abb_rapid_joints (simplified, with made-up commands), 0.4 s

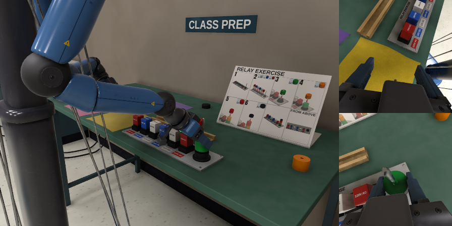R joints 8 -38 113 -6 -31 8, 338 -265 72, 69 -15 -71, -22 -98 0, 48. L joints 39 -13 106 40 -108 -106, 332 244 107, 17 -65 -74, -97 -26 0, 94. Torso joints 830. Base. Camera -299 -753 436, 66 68 -31, 72 -70 1
T_ROB_R: MoveAbsJ [8.4,-37.8,113.2,-5.8,-30.6,7.9], v10, fine, tool0;
T_ROB_R: g_MoveTo 48.2;
T_ROB_L: MoveAbsJ [38.8,-12.9,105.9,40.2,-108.1,-106.1], v10, fine, tool0;
T_ROB_L: g_MoveTo 94.0;
Set_torso [830.4];
Set_base [0.0,0.0,0.0];

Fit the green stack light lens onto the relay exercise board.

T_ROB_R: MoveAbsJ [8.7,-37.0,110.8,-5.8,-29.0,7.8], v30, fine, tool0;
T_ROB_R: g_MoveTo 46.6;
Set_base [0.1,-0.1,0.0];
